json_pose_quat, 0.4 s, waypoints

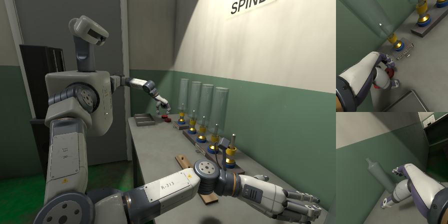R 682 -474 860, 94 21 -25, 26 -94 20, 96, tips 15 -13 123, 21 101 126, 4 107 125, -12 107 121, -27 103 103. L 440 339 813, 0 0 -100, -100 0 0, 44, tips 16 -17 124, 24 -76 125, 6 -77 125, -10 -40 66, -21 -39 59. Base. Camera 304 -748 1166, 15 94 -30, 99 -15 4
{"right": {"position": [0.682, -0.474, 0.860], "rotation": [0.005, -0.772, -0.168, -0.613], "gripper": 0.096, "thumb": [0.015, -0.013, 0.123], "index": [0.021, 0.101, 0.126], "middle": [0.004, 0.107, 0.125], "ring": [-0.012, 0.107, 0.121], "little": [-0.027, 0.103, 0.103]}, "left": {"position": [0.440, 0.339, 0.813], "rotation": [0.000, -0.706, 0.708, 0.000], "gripper": 0.044, "thumb": [0.016, -0.017, 0.124], "index": [0.024, -0.076, 0.125], "middle": [0.006, -0.077, 0.125], "ring": [-0.010, -0.040, 0.066], "little": [-0.021, -0.039, 0.059]}, "base": [0.000, 0.000, 0.000]}

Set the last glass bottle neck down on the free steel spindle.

{"right": {"position": [0.712, -0.503, 0.853], "rotation": [0.001, -0.729, -0.051, -0.682], "thumb": [0.015, -0.014, 0.123], "index": [0.022, 0.106, 0.125], "little": [-0.028, 0.105, 0.102]}, "left": {"position": [0.440, 0.340, 0.813], "rotation": [0.002, -0.702, 0.712, -0.002], "thumb": [0.015, -0.017, 0.124], "little": [-0.021, -0.039, 0.060]}}
